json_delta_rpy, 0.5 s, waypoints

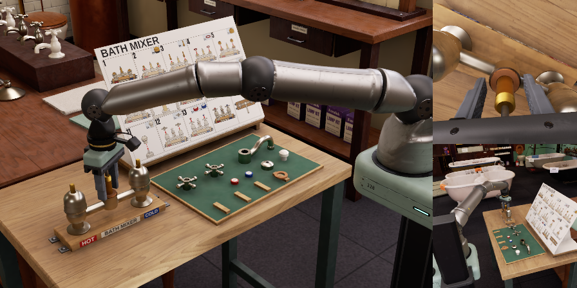R 622 -438 918, 0 0 -100, 86 50 0, 47. Base. Camera 1186 677 1680, -56 -69 -47, -77 64 -1

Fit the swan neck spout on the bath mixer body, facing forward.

{"arm": {"position": {"x": -11.8, "y": -0.6, "z": 70.2}, "rotation": {"roll": -0.1, "pitch": -0.1, "yaw": 1.0}, "grip": 0.48}, "base": {"forward": 0.1, "left": -0.1, "turn_left": 0.0}}
